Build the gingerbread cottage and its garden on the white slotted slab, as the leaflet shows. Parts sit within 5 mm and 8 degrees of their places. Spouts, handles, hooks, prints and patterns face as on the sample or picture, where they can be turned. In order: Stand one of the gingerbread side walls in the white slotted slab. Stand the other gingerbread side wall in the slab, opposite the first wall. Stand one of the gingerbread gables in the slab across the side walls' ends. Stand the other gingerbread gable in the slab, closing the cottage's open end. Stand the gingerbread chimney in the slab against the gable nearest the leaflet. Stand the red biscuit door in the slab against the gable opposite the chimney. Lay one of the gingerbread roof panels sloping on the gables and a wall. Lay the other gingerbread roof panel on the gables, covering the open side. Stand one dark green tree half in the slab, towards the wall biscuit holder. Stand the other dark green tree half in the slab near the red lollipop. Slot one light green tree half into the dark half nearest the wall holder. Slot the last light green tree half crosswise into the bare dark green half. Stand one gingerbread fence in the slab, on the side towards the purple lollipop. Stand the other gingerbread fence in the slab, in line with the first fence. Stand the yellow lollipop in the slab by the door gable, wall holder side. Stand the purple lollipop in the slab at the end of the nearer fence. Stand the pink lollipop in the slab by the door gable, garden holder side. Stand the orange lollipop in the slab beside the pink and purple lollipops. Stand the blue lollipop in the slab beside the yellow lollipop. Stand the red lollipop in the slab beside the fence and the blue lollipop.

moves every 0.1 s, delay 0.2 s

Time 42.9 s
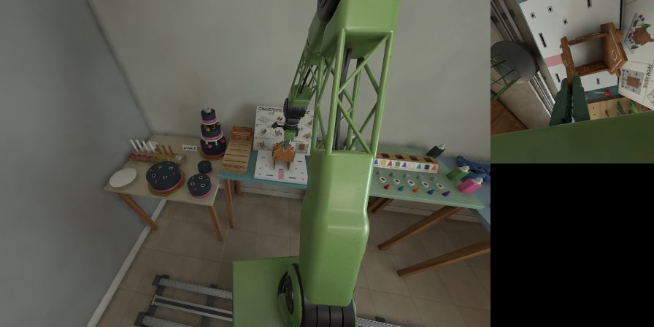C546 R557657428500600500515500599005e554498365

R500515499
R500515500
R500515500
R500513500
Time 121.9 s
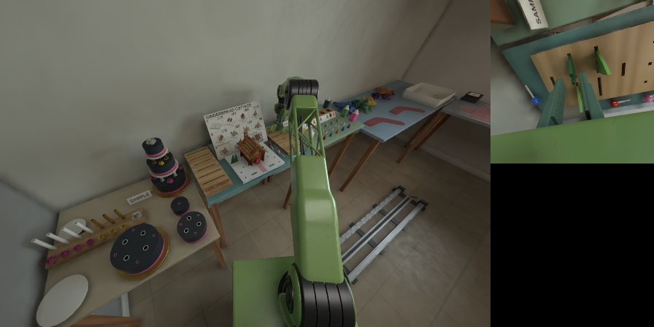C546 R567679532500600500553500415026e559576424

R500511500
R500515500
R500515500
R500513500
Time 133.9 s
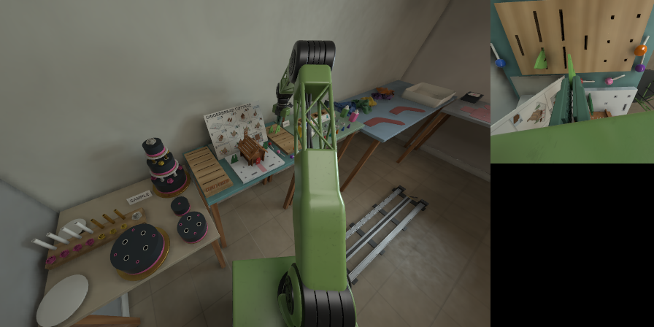C546 R557663501500600500574500433005e553537404

R468477467500482500500
R468478467499482500500
R468478468499482500500
R468479468499482500500
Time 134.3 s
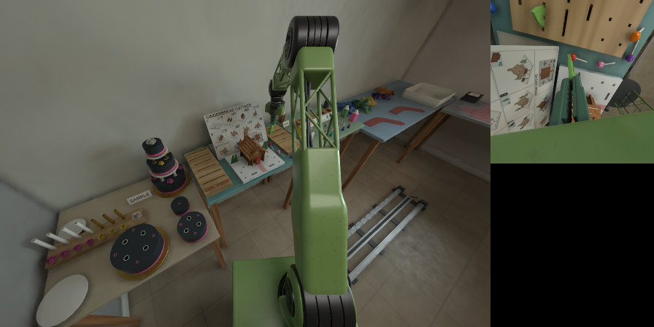C546 R543653487501600501590500456005e545523393

R468479467499482500500
R467480468499482500500
R466481468500482501500
R465483468500482501500
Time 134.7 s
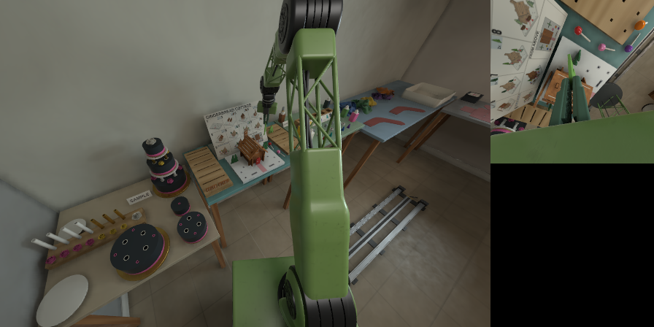C546 R531646475501600500598499478005e539514384

R465486467499482500500
R463492468499481500500
R462497469500482500500
R461504470500482500500
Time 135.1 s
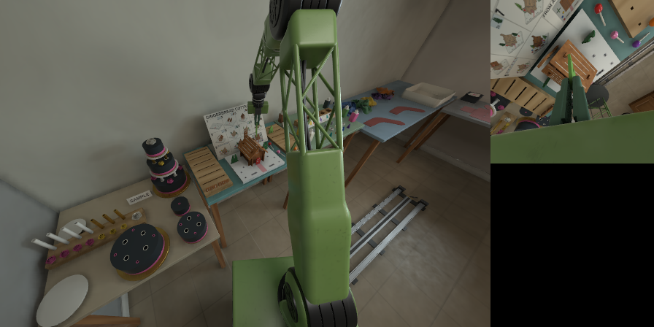C546 R514639459500600500600500509005e529503370

R460512473499482500500
R462521477499482500500
R465527480500482500500
R467531482500485501500
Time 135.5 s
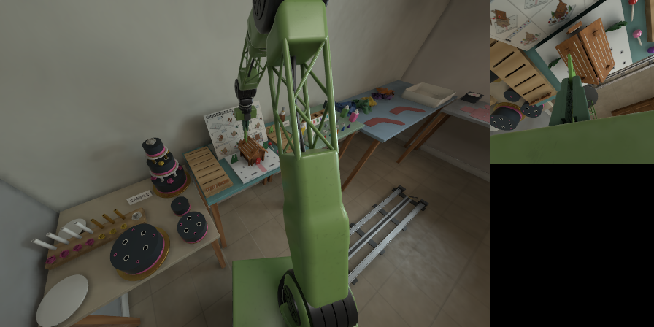C546 R497644447501600500593499536005e519501366

R470531486500488501500
R479527490500493500500
R487520495500497500500
R495515497
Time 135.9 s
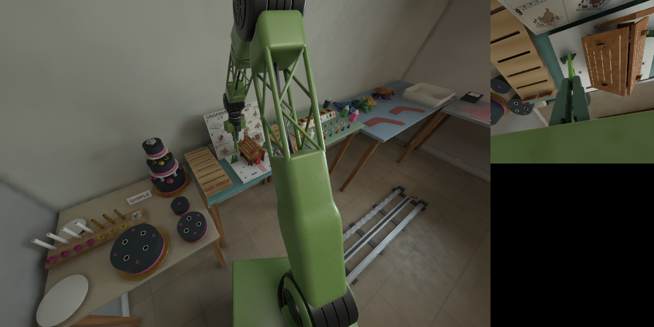C546 R485656441500600500585499552005e510506368

R498513499
R500507500
R500502500
hold
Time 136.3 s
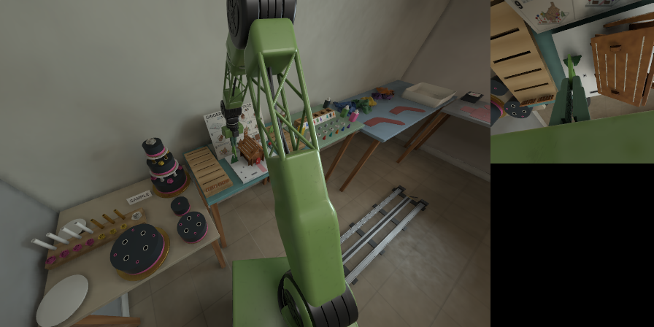C546 R483662440500600500585500553005e508508371

hold
R500505500
R500510500
R500517501
R500520500
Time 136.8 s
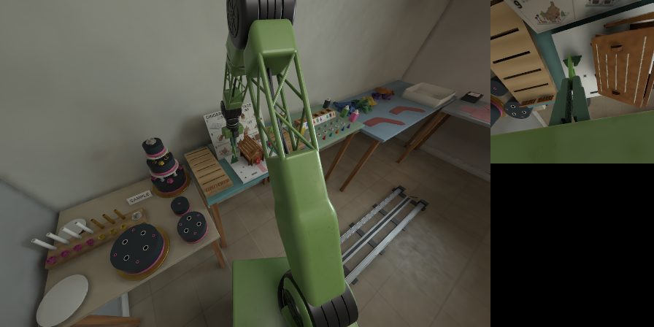C546 R483663440500600500585500552005e508510373

R500520500
R500516500
R500515500
R500515500
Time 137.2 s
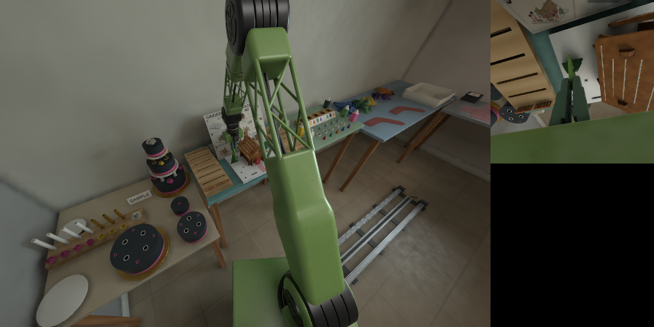C546 R483670440500600500585500552005e506513376

R500514500
R500512499
R500510500
R500507500
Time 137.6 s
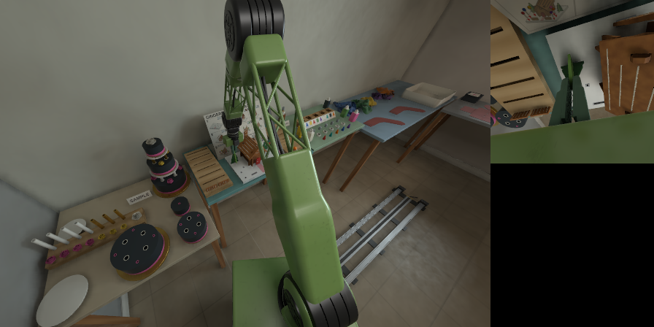C546 R483677440500600500585500552005e505518380

R500503500
hold
hold
R500501500500500500510
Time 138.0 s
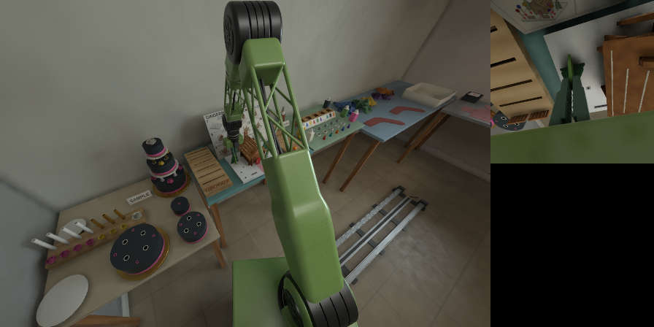C546 R483680440500600500585500552005e504519381

R500501500500500500509
hold
hold
hold
hold
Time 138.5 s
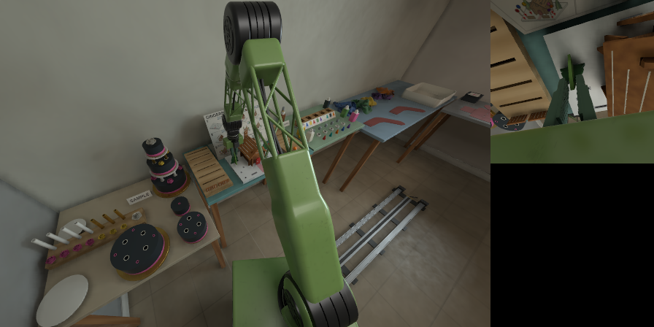C546 R483680440500600500585500552015e504519381

hold
hold
R500497500
R500493500
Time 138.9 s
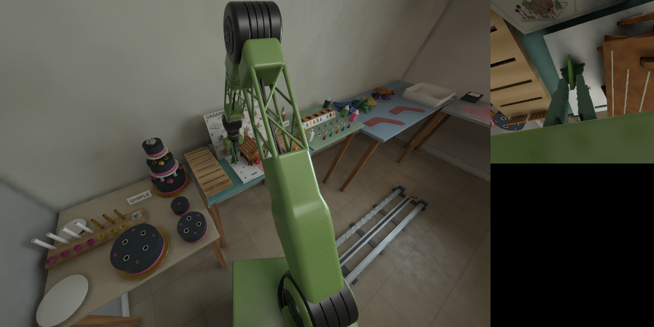C546 R483680440500600500585500552015e504519381

R500487500
R501481501500500500511
R506473504500497500500
R512467508500494500500
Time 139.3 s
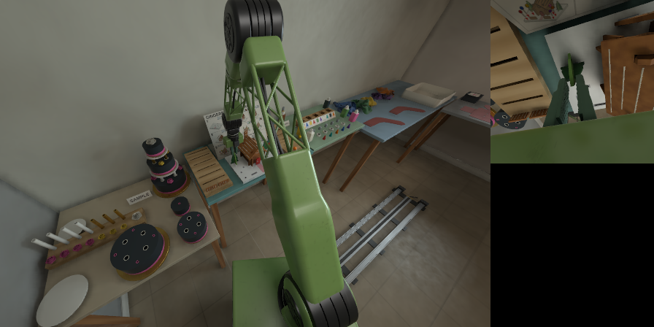C546 R483676440500600500585500552015e506516378

R519467514500490500500
R524470518500485500500
R529475520499482500500
R532479522500481500500
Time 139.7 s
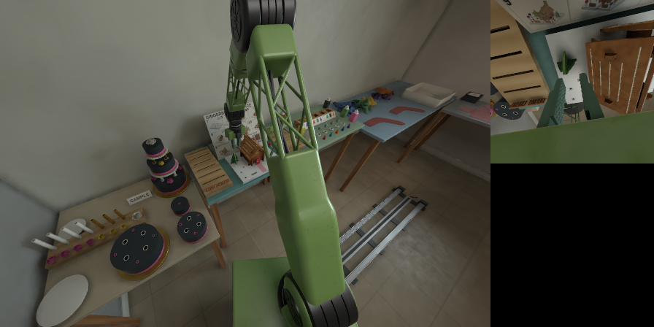C546 R488664444500600500580500560026e511511375

R535486524500481500500
R537492526500481500500
R537499528500481500500
R536503528500481499500
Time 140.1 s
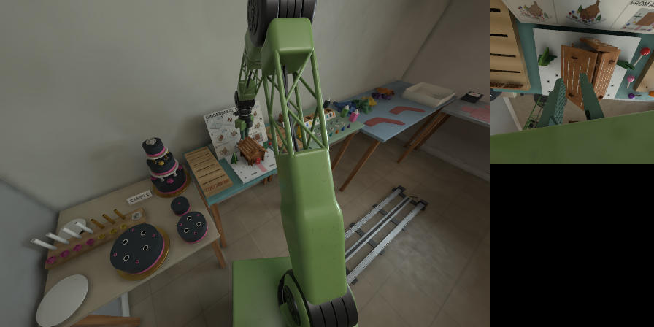C546 R501655453500600500561500580026e520508375

R534506529501481499500
R533509531501481500500
R531511532500481500500
R529512534500482500500
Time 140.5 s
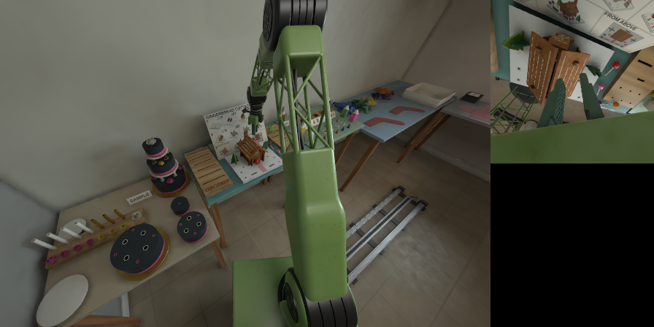C546 R519656467500600500532500595026e532515384

R526512535500482500500
R526511536500481500500
R524512537501481500500
R522512539501481500500
